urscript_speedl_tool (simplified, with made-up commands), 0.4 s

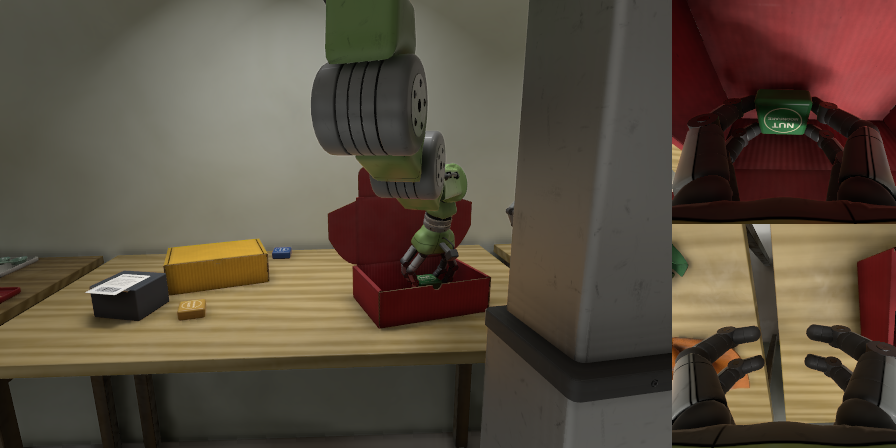R 475 253 938, 0 100 -9, -100 0 2, 45, tips 18 -31 131, 18 30 131, -18 31 130, -18 -31 130. L 208 361 936, -8 96 28, -97 0 -26, 52, tips 18 33 146, 18 -35 146, -18 -35 147, -18 33 146. Base. Camera 402, -1 23 97, 100 3 0

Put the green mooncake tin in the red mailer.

right: speedl(in_tool([0.001, 0.000, -0.001, 0.00, 0.00, 0.00]), a=5)
right: rq_move(163)
right: set_thumb([0.000, 0.000, 0.000])
right: set_index([0.000, 0.000, 0.000])
right: set_middle([0.000, 0.000, 0.000])
right: set_ring([0.000, 0.000, 0.000])
left: speedl(in_tool([0.011, 0.000, 0.036, 0.00, 0.00, 0.00]), a=5)
left: rq_move(179)
left: set_thumb([0.000, 0.000, 0.000])
left: set_index([0.000, 0.000, 0.000])
left: set_middle([0.000, 0.000, 0.000])
left: set_ring([0.000, 0.000, 0.000])
set_base([0.000, 0.000, 0.000])
